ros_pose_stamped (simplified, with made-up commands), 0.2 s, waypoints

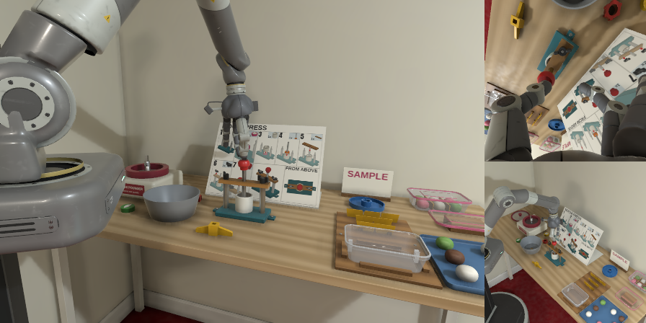R 478 363 198, 9 -5 -99, 6 100 -4, 50, tips 0 -37 174, 30 124 157, 0 36 178, -30 124 157. Base. Camera 252 -490 355, 25 94 -21, 97 -26 1
pose: {position: {x: 0.4781, y: 0.3633, z: 0.1980}, orientation: {x: 0.031, y: 0.998, z: -0.024, w: 0.045}}
gripper: {position: 0.0495}
thumb: {thumb_x: 0.0000, thumb_y: -0.0370, thumb_z: 0.1745}
index: {index_x: 0.0303, index_y: 0.1244, index_z: 0.1571}
middle: {middle_x: 0.0000, middle_y: 0.0358, middle_z: 0.1782}
ring: {ring_x: -0.0303, ring_y: 0.1244, ring_z: 0.1568}
base: {forward: 0.0000, left: 0.0000, turn_left: 0.000}

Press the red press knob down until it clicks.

pose: {position: {x: 0.4793, y: 0.3634, z: 0.1775}, orientation: {x: 0.031, y: 0.999, z: -0.001, w: 0.043}}
gripper: {position: 0.0516}
thumb: {thumb_x: 0.0000, thumb_y: -0.0390, thumb_z: 0.1784}
index: {index_x: 0.0303, index_y: 0.1244, index_z: 0.1570}
middle: {middle_x: 0.0000, middle_y: 0.0359, middle_z: 0.1781}
ring: {ring_x: -0.0303, ring_y: 0.1245, ring_z: 0.1576}
